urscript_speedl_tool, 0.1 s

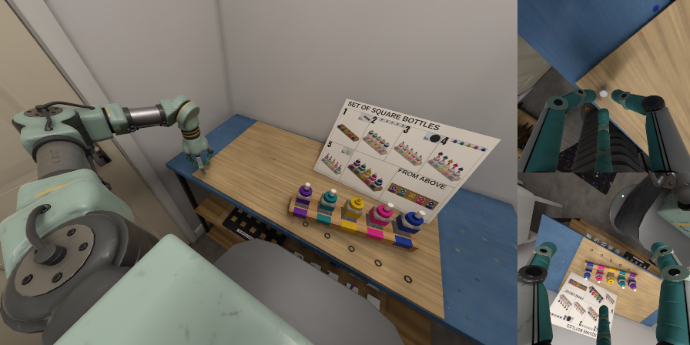R 329 120 3, 0 100 0, -84 0 54, 142, tips 0 -82 147, 71 41 147, -71 41 147. L -232 501 504, 0 100 0, 66 0 75, 27, tips 0 22 146, 19 -11 146, -19 -11 147. Base. Head 32 47. Camera 559, 0 73 68, 100 0 0

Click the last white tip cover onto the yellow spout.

speedl(in_tool([0.000, 0.000, 0.000, 0.00, 0.00, 0.00]), a=5) # right
rq_move(0) # right
set_thumb([0.000, 0.000, 0.000]) # right
set_index([0.000, 0.000, 0.000]) # right
set_middle([0.000, 0.000, 0.000]) # right
speedl(in_tool([0.000, 0.000, 0.000, 0.00, 0.00, 0.00]), a=5) # left
rq_move(206) # left
set_thumb([0.000, 0.000, 0.000]) # left
set_index([0.000, 0.000, 0.000]) # left
set_middle([0.000, 0.000, 0.000]) # left
set_base([0.000, 0.000, 0.00])
set_head([0.00, 0.00])
